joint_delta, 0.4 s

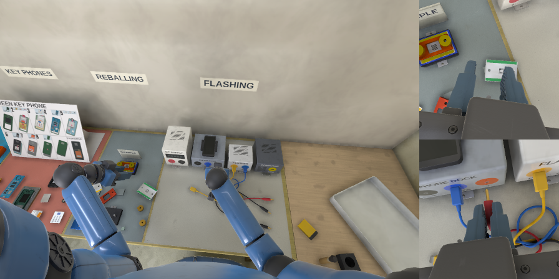R joints -36 5 89 -21 -66 40, 519 10 84, 57 0 -83, 0 -100 0, 10. L joints 43 -2 114 33 -99 -64, 430 379 178, 48 -28 -83, -50 -86 0, 33. Torso joints 832. Base. Camera 104 7 896, 59 5 -81, 9 -100 0

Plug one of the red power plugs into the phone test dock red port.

R501502491499506503490 B500500500
